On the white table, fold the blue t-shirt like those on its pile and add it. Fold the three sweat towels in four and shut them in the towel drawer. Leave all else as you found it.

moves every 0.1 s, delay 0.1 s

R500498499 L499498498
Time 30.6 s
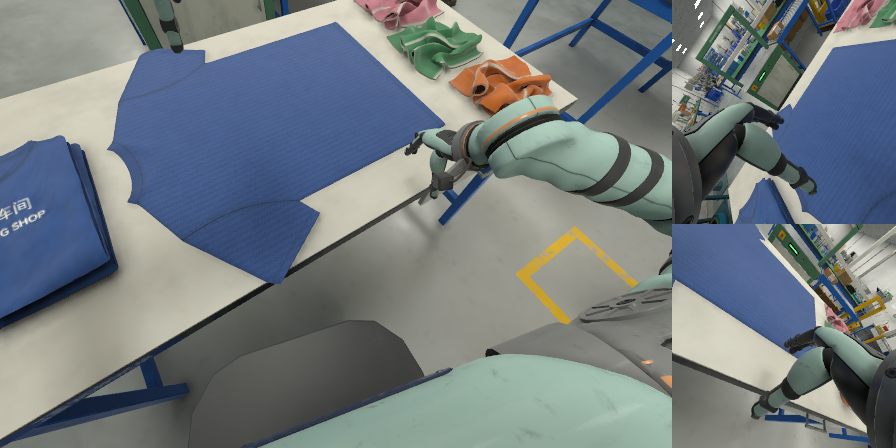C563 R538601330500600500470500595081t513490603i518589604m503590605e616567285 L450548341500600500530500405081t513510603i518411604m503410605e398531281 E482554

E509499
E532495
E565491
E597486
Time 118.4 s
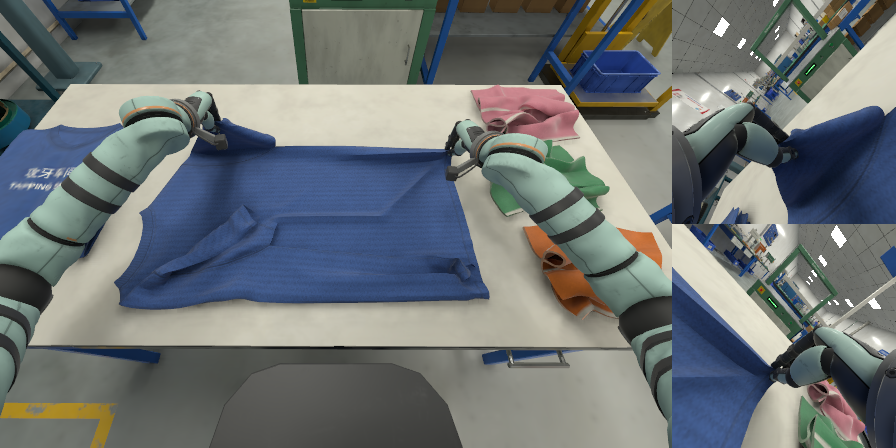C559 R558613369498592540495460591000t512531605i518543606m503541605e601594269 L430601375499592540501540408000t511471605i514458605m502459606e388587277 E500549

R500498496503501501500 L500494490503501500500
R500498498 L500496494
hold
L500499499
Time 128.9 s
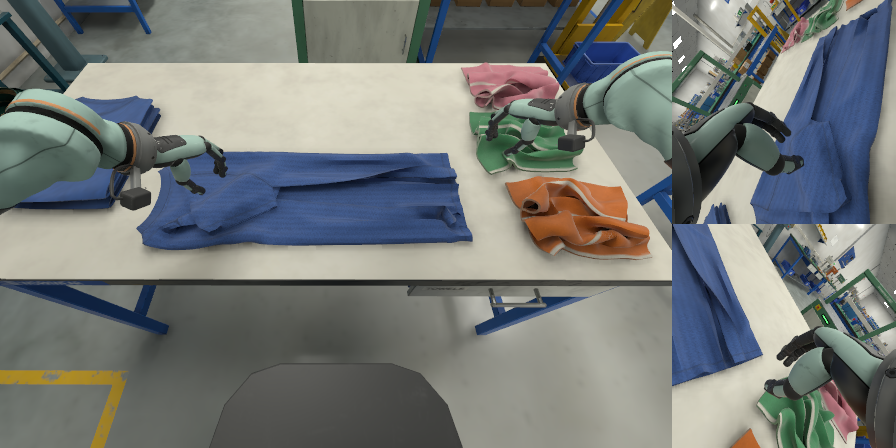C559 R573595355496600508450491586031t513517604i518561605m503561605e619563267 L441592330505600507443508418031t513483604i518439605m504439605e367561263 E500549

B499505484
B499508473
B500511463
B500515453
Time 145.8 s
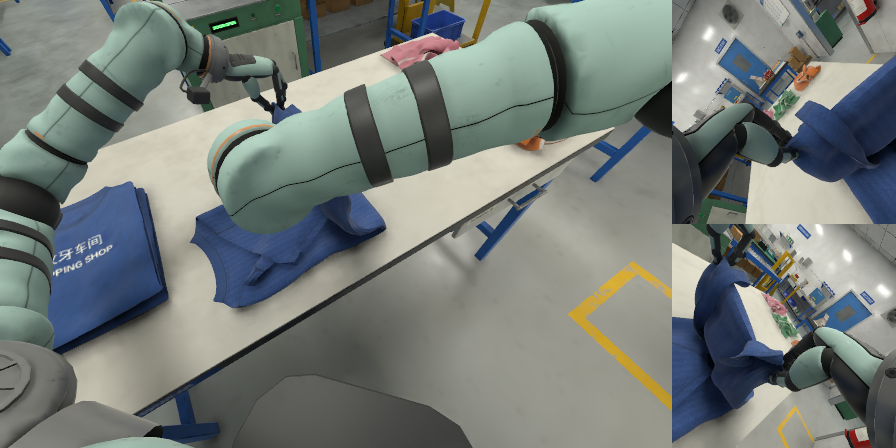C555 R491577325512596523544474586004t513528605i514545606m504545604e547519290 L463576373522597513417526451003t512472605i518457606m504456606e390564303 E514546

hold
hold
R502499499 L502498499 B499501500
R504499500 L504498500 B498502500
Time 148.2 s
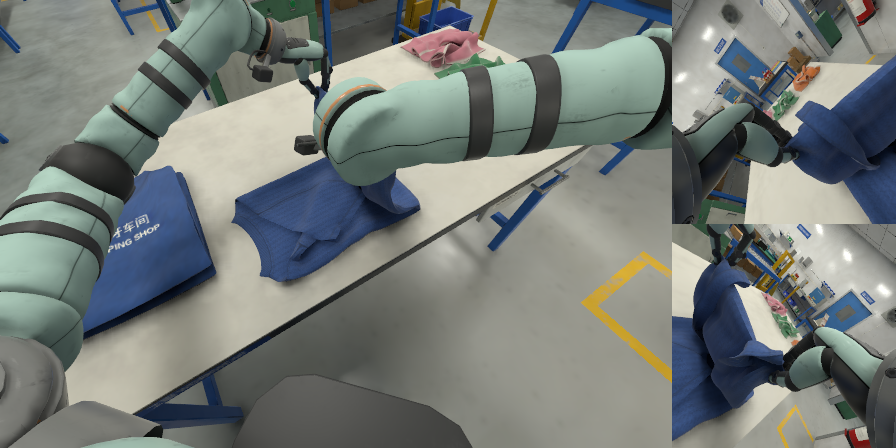C555 R513576337512597523544474586004t513528605i514545606m504545604e569526291 L484576385522597513417525451003t512472605i518457606m504456606e411563316 E514546

R514498507 L514498507 B488511500
R514499507 L514499507 B488511500
R515499506 L515498506 B489512500
R515498506 L514498506 B489511500
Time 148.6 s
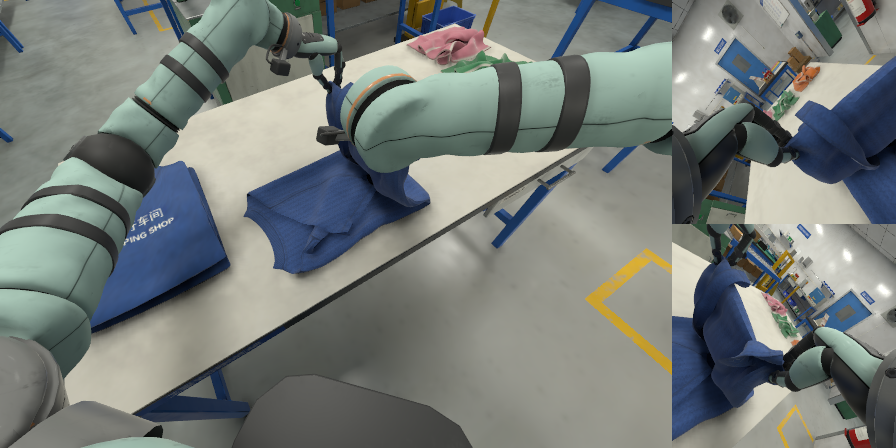C555 R519577341512597523544474586004t513528605i514545606m504545604e574528290 L491576389522597513417525451003t512472605i518457606m504456606e418562319 E514546

R514498507 L513498507 B489511500
R514498506 L513498506 B489511500
R513498505 L513497505 B490510500
R512498505 L512498505 B490509500
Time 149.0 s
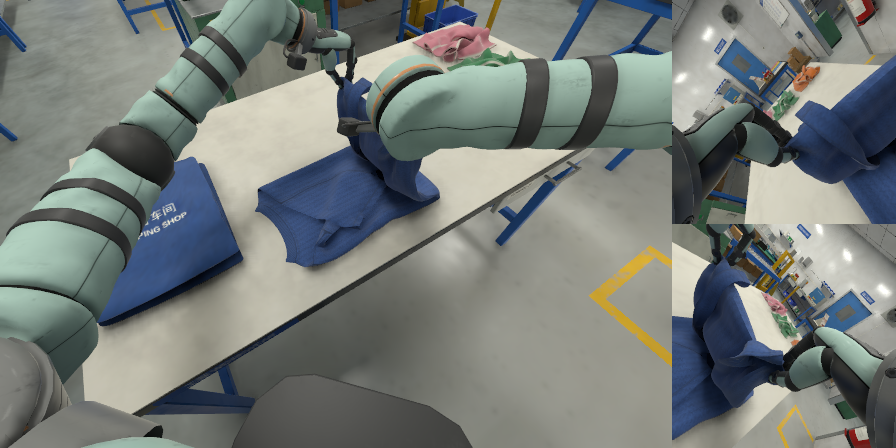C555 R525576345512597523544474586004t513528605i514545606m504545604e579530288 L496576392522597513417525451003t512472605i518457606m504456606e425561320 E514546

R512499505 L512498505 B490509500
R511499504 L511498504 B491509500
R510498504 L510498504 B492508500
R509498504 L509499504 B492508500
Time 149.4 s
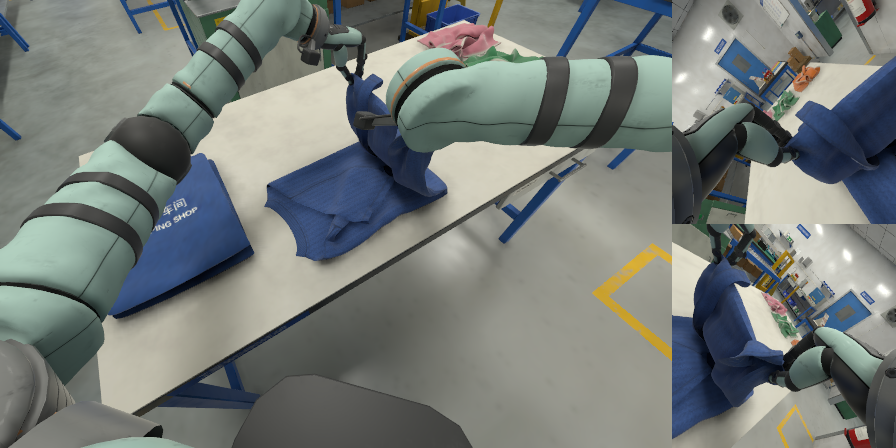C555 R529576347512596523544474586004t513528605i514545606m504545604e582532287 L501576395522597513417525451003t512472605i518457606m504456606e432559322 E514546

R509499503 L509498504 B493507500
R508498502 L507497502 B494506500
R507498503 L507498502 B495505500
R506499502 L507498501 B495505500
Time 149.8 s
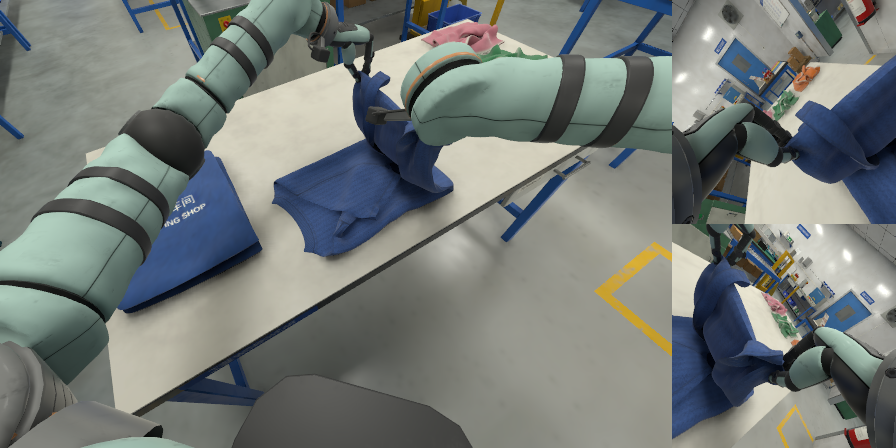C555 R533576349512597523544474586004t513528605i514545606m504545604e585533286 L505576397522597513417525451003t512472605i518457606m504456606e437557322 E514546

R506499501 L505498501 B496504500
R504498500 L503498500 B497503500
R503498500 L503498500 B497502500
R502499500 B498502500
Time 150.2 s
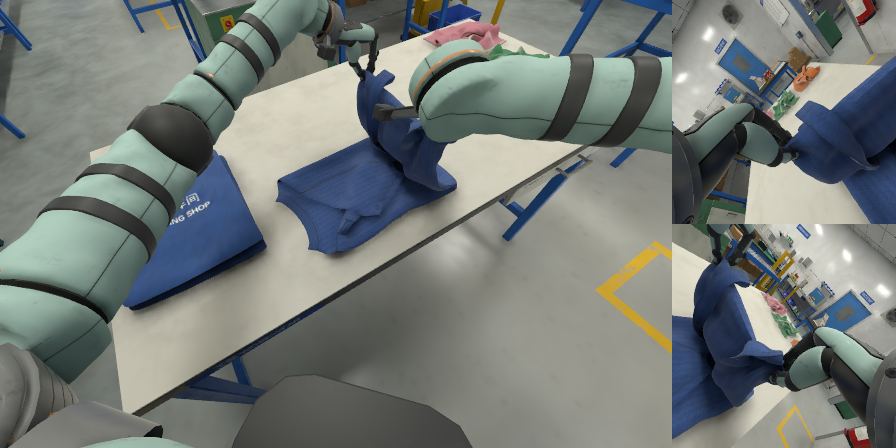C555 R535576351512596523544474586004t513528605i514545606m504545604e586533285 L507576399522597513417526451003t512472605i518457606m504456606e440555322 E514546

hold
R500498499
hold
hold
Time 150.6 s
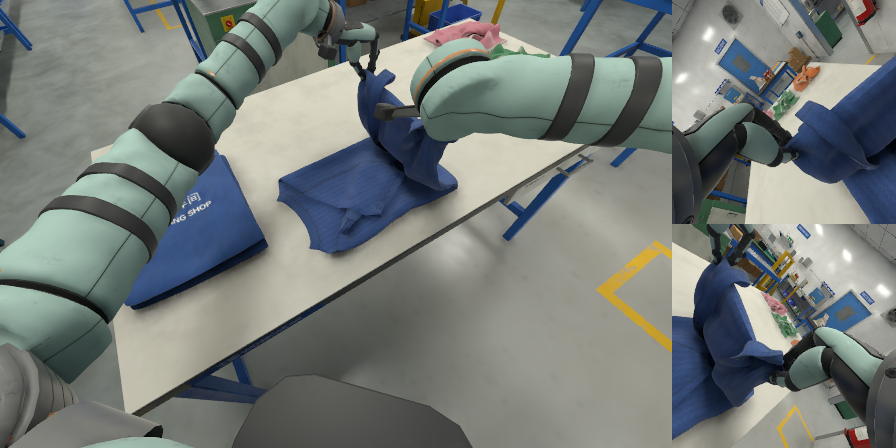C555 R535576351512596523544474586004t513528605i514545606m504545604e586533285 L507576399522597513417526451003t512472605i518457606m504456606e441555322 E514546

hold
hold
E496504
E490511
E487513
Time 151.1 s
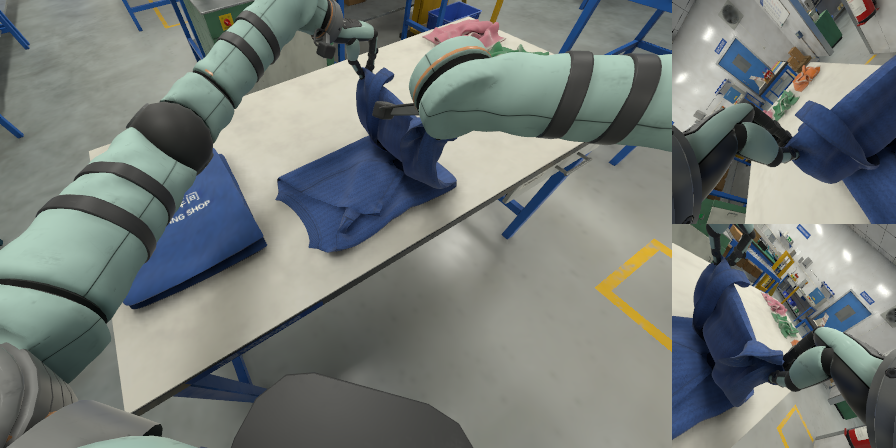C556 R534576352512596524543474586004t513528605i514545606m504545604e585533287 L504576399522597514418526449003t512472605i518457606m504456606e439555321 E513547

hold
hold
hold
hold
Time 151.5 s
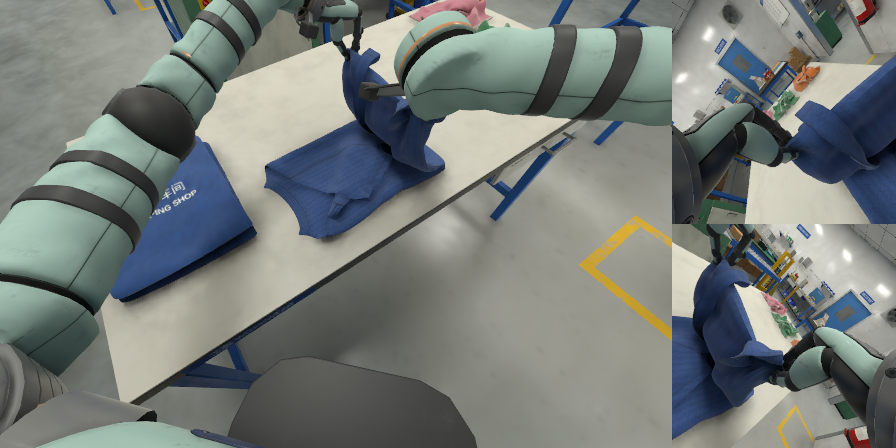C558 R530576353511596524540474588004t513528605i514545606m504545604e583533290 L499575400521597514419526447003t512472605i518457606m504456606e436555320 E511549

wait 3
R498501497 L497501496
R495504496501501500500 L494504495501500499500
R491508494502501499500 L491508494
R489510492502501499500 L488511493501500498500
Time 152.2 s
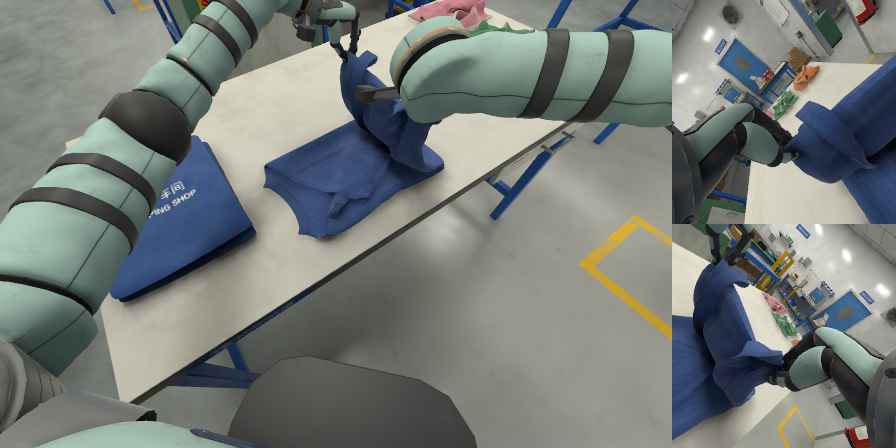C558 R528577353511596524541473587004t513528605i514545606m504545604e582533291 L498577399522596515419526447003t512472605i518457606m504456606e434556320 E511549

R487512491502502499500 L486513492501500498500
R487514491502502499500 L485514490501500498500
R486515490502502499500 L484515490501500497500
R486515489502502499500 L484515491501500497500
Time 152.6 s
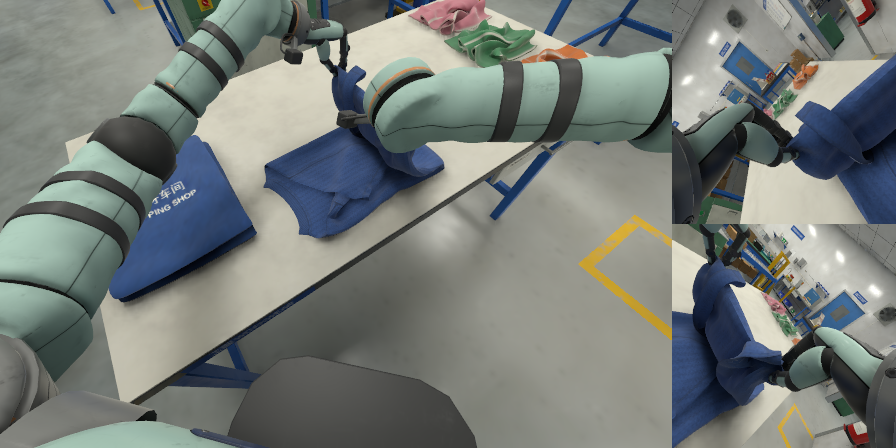C558 R523583350513595527542470585004t513528605i514545606m504545604e577536293 L492583396524596517420529447003t512472605i518457606m504456606e425564317 E511549

R486514490502501499500 L485515491501500498500
R487515490502501499500 L486515490502500498500
R487515489502502499500 L486515490502500498500
R487515489502502499500 L486515490501500498500
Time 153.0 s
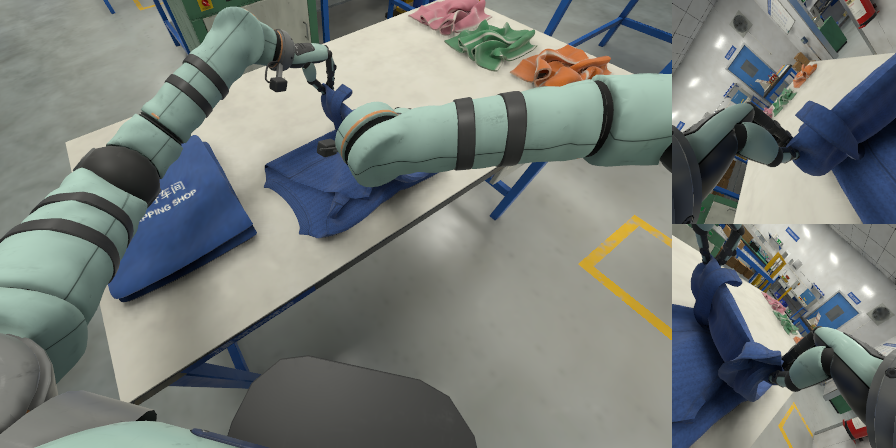C558 R517591346516594530544466583004t512528605i514545606m504545604e570539295 L486590393528594519422534448003t512472605i518457606m504456606e417572313 E511549

R486515489502501499500 L486515489501500498500
R486515489502501499500 L486515490501500498500
R487515489502501499500 L487515490501500498500
R487515489502501499500e484516502 L487515490
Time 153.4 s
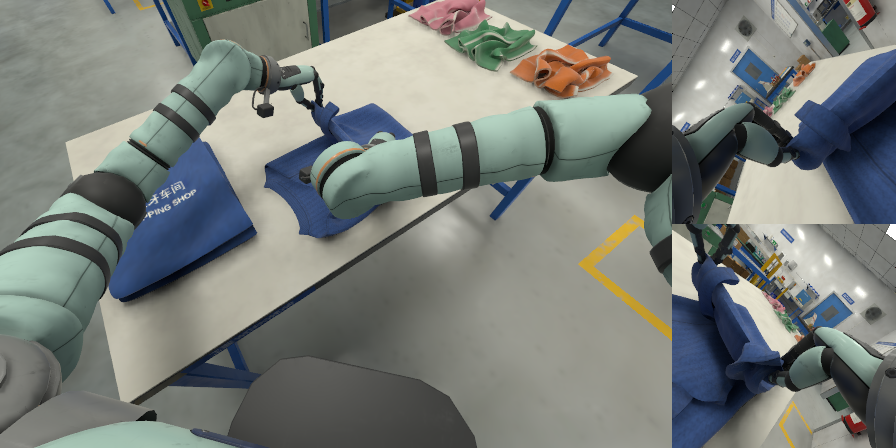C558 R511598342518593532545463581004t512529605i514545606m504545604e562543297 L479598389531593521423537448003t512472605i518457606m504456606e410578308 E511549

R488514489502501499500e494544497 L488513490501500499500
R489512490e500567491 L489511491501500498500
R494509492501501500500e499557489 L492508493
R497506494502501499500e497536491 L495506495
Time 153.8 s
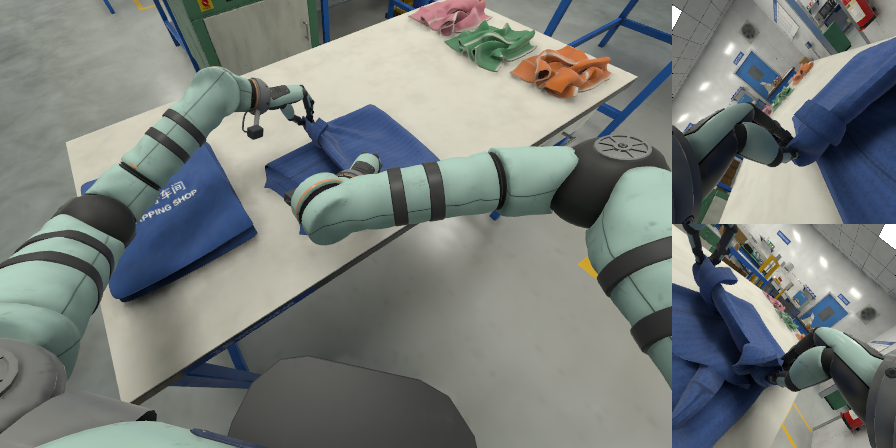C558 R505605338520592534546461580004t512529605i514545606m504545604e559560296 L474605385533592522424540449003t512472605i518457606m504456606e405583302 E511549

R498502496e498516495 L498502497501501500500
Re499504498
L500499498500500500500
hold
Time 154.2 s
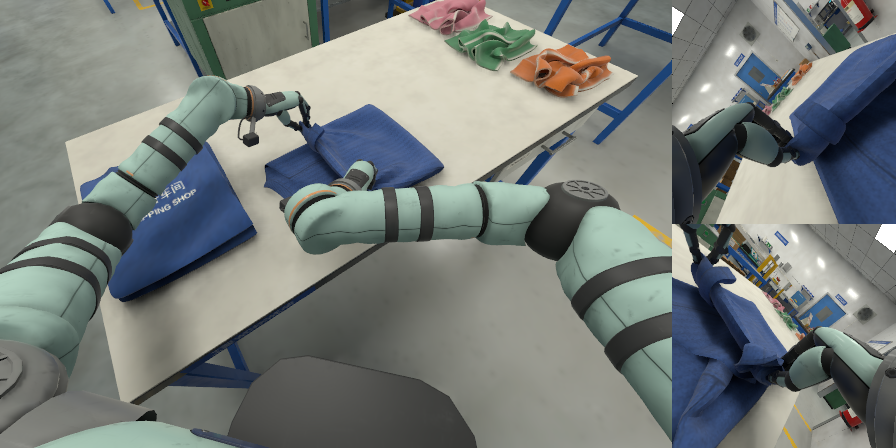C558 R504607337521591535546459579004t512529605i514545606m504545604e558570294 L472607384534591523424541450003t512472605i518457606m504456606e403585301 E511549

hold
hold
R499500497500499501500 L499500498
R497503495499499501500 L497502496
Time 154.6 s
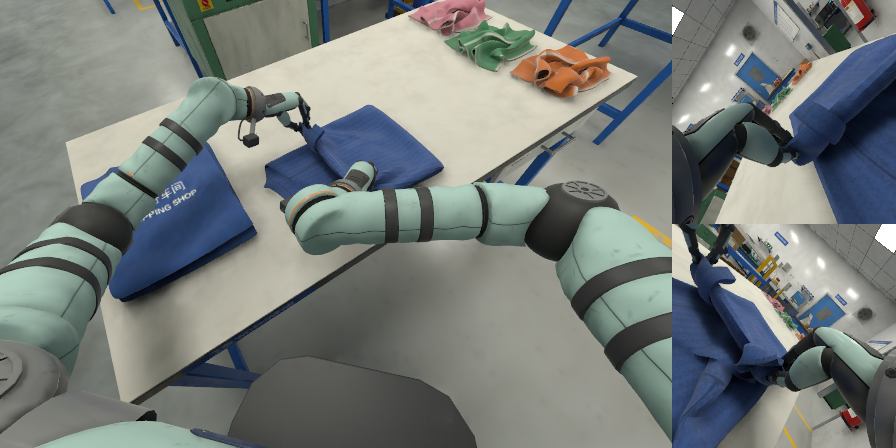C558 R504607337520591536546459579004t512529605i514545606m504545604e558570293 L472607384534591523424541449003t512472605i518457606m504456606e403585301 E511549

R495505494498499500500 L495505494501500499500
R494506494498498501500 L493507493
R492508493498497502500 L492509493
R491510491498497501500 L491510492501500499500
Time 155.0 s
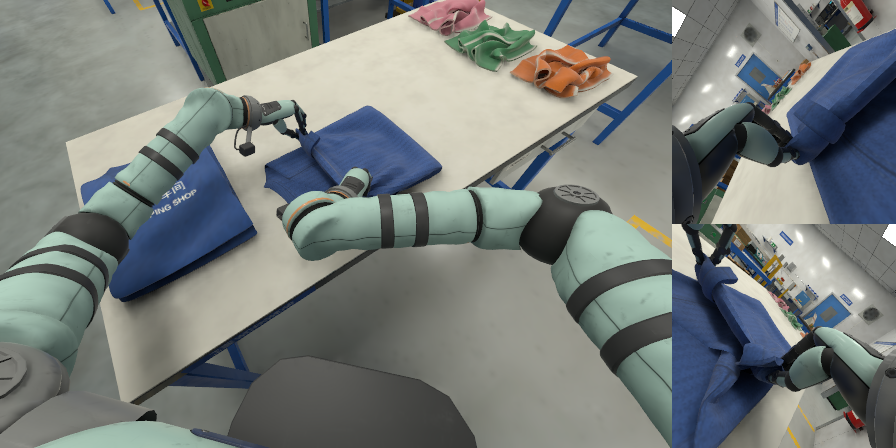C558 R501610335518592533544462581004t512529605i514545606m504545604e557571293 L469610382535591523424542450003t512472605i518457606m504456606e401587298 E511549

R492509492498498501500 L491510492
R493508493498498501500 L493509493500500499500
R494506494499498501500 L495506495500500499500
R496503495499499501500 L496504496
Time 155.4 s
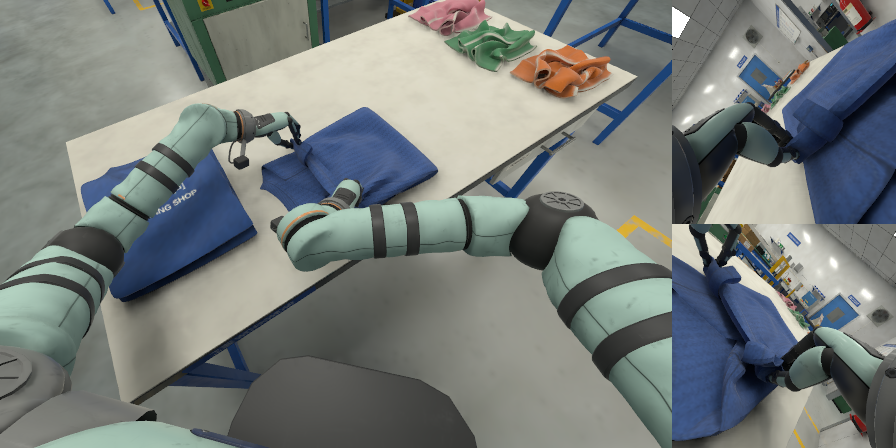C558 R497615333516594531542465584004t513528605i514545606m504544604e554573293 L465615379536590524425543450003t512472605i518457606m504456606e399590294 E511549

R499501497 L498501497
hold
hold
hold
R501497498 Lt502478492m500507496
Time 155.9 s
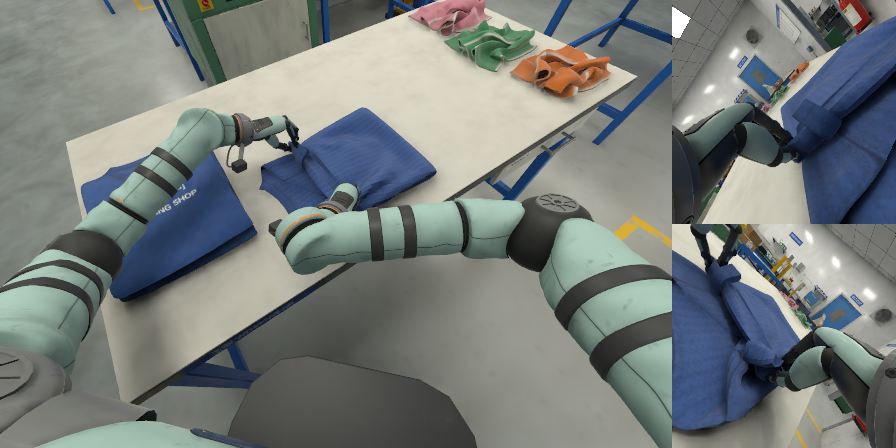C558 R496616332515594531541466584004t513528605i514545606m504544604e554574292 L464616379536590524425544450003t512472605i518457606m504456606e398591293 E511549

R501496498t501512496i503491497m500501500 L501497499t502486495i500506497m499501497
R501495499t500498499i504505500m499511501 L501495499t501501499i500490501m499489500
R500495499t500488500i503516500m499514501 L500495499t501512499i500482500m499483500
R500496498t499486500i501517499m500513500 L500496499t500515500i499483500m500486500
